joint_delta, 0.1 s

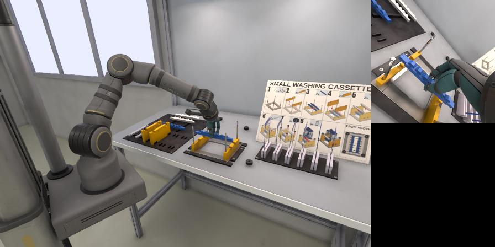R joints 145 -40 119 104 80 52 -86, 536 -39 78, -6 -1 -100, 92 39 -6, 11, tips 13 27 106, 18 51 106, 4 51 106. Torso joints 516. Base. Camera -5 -675 502, 49 78 -40, 82 -56 -8

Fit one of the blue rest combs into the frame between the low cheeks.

R504463506510555498460489t500521493i499488496m501490496 B500500500
